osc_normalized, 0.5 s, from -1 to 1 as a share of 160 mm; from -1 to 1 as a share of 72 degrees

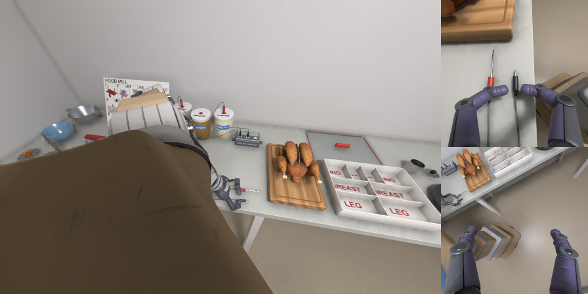R 285 -293 412, 36 38 -85, 48 -86 -18, 126, tips 0 -74 146, 0 74 147. L 247 343 21, 60 -25 -76, -47 -88 -7, 19, tips 0 18 130, 0 -17 131. Base. Head 67 45. Camera 44 75 646, 28 66 -70, 92 -39 0

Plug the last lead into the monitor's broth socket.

[0.000, 0.000, 0.000, 0.000, 0.000, 0.000, -1.00, 0.000, 0.000, 0.000, 0.000, 0.000, 0.000, 0.037, -0.024, -0.103, -0.006, 0.003, -0.004, 0.70, 0.000, 0.000, 0.000, 0.000, 0.000, 0.000, 0.000, 0.000, 0.000, 0.000, 0.000]
